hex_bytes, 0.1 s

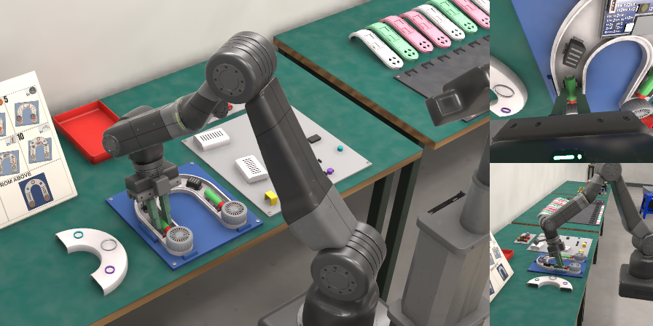R -113 1232 1324, 22 94 -27, 78 0 62, 17. Base. Camera 1259, 4 62 78, 100 -6 0

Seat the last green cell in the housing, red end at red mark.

800800800800800800E68800800800
